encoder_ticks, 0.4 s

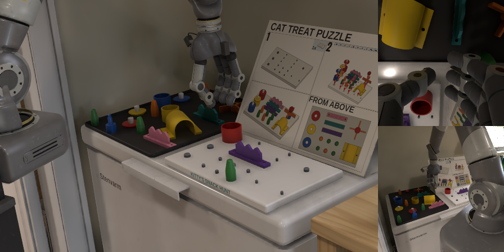R joints 15 28 -12 104 -7 55 -23, 551 -226 97, 2 -1 -100, 92 -38 2, 15, tips 0 -20 176, 30 18 179, 0 18 178, -30 18 178. Torso joints 743. Base. Camera -755 -1031 591, 77 53 -35, 54 -84 -9
2218,2364,1912,3232,1963,2679,1792,15,0,-20,176,30,18,179,0,18,178,-30,18,178,743,0,0,2048

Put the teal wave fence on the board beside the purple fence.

2149,2419,1927,3143,1947,2738,1864,15,0,-21,176,30,18,179,0,18,178,-30,18,178,743,0,0,2048
